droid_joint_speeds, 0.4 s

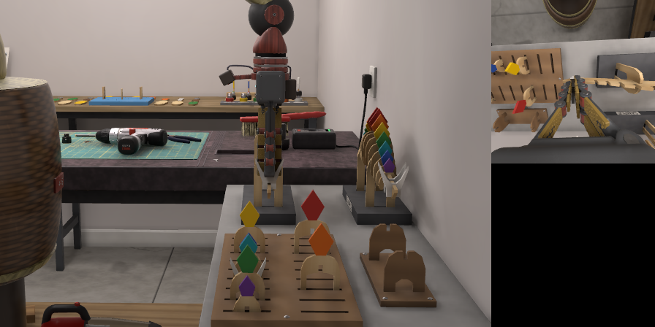R joints -2 28 33 90 -3 29 7, 593 16 117, 0 -3 -100, 3 100 -3, 5. Torso joints 414. Camera 527 -1311 382, 2 98 -19, 100 -2 0

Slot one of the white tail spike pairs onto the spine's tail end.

[0.00, 0.02, 0.01, -0.01, 0.00, -0.03, 0.00, 1.00, 0.000]
